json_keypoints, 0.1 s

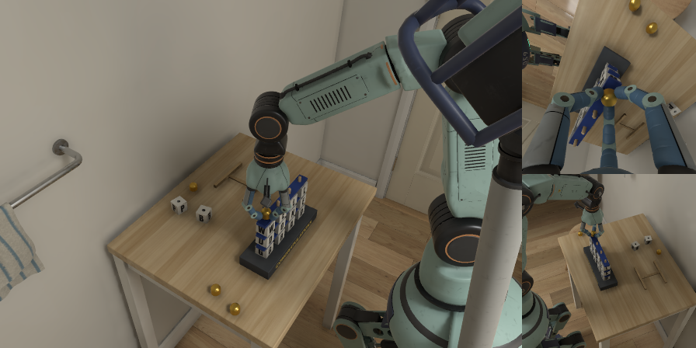R 357 97 174, -1 1 -100, 99 -14 -1, 20, tips 0 -17 147, 15 9 146, -16 9 146. Base. Camera 101 727 880, 30 -69 -66, -91 -42 3
{"arm": {"points": [358.3, 96.5, 294.4, 337.6, 100.1, 174.6, 376.9, 94.4, 174.2], "thumb": [0.0, -17.4, 146.7], "index": [15.2, 8.8, 146.2], "middle": [-16.1, 9.3, 146.4]}, "base": [0.0, 0.0, 0.000]}

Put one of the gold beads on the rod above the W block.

{"arm": {"points": [358.3, 96.5, 291.4, 345.1, 99.0, 171.5, 369.5, 95.5, 171.3], "thumb": [0.0, -13.2, 145.3], "index": [12.2, 6.8, 145.2], "middle": [-11.0, 7.0, 143.6]}}
